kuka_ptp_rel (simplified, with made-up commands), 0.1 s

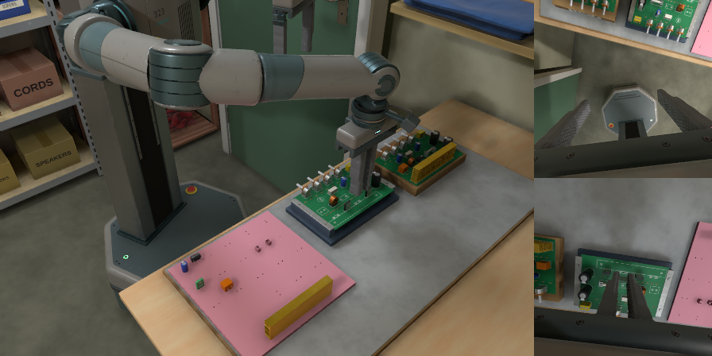R joints 103 27 -109 78 -76 79 70, 711 -177 94, 0 0 -100, -37 -93 0, 15. L joints 110 17 -82 109 -68 96 -85, 472 -2 265, 0 0 -100, 0 -100 0, 128. Torso joints 597. Base. Camera 910 -940 753, -37 67 -64, 88 47 -2

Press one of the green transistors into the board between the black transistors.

R: GRIP(0.0)
